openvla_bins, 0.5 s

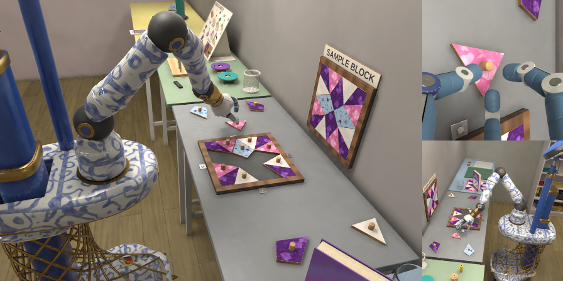R 88 -104 1301, 45 29 84, 89 -12 -44, 26, tips 0 -21 147, 18 11 147, -19 11 147. Base. Camera 685, 2 -84 -55

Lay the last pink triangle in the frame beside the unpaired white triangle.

130 130 133 128 128 128 47 128 128 128 128 128 128 128 128 128 128 128 128
